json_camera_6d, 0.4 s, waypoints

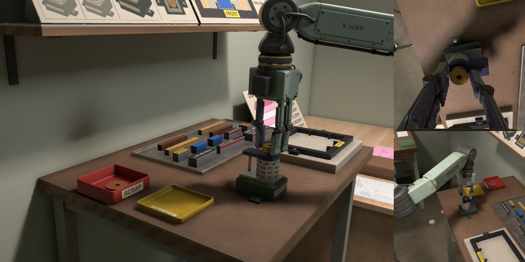R 147 21 790, -1 96 27, -68 -21 70, 35. Camera 348, 1 -96 -27
{"arm": {"position": [0.147, 0.021, 0.790], "rotation": [-0.729, 0.177, -0.661, -0.685, -0.208, 0.699], "gripper": 0.035}}

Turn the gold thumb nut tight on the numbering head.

{"arm": {"position": [0.146, 0.021, 0.790], "rotation": [0.082, 0.273, -0.959, -0.997, 0.008, -0.083], "gripper": 0.035}}
